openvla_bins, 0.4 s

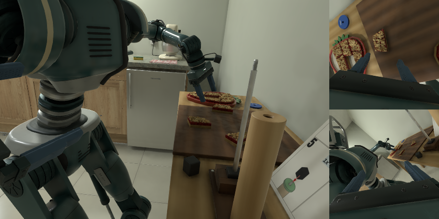R -158 -8 271, 43 -29 86, 69 71 -11, 110. L 179 -65 872, 39 85 37, -64 53 -56, 76. Base. Camera 314, 5 -94 -34

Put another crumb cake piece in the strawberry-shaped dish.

128 128 128 128 128 128 255 115 144 83 127 157 163 176 128 128 128
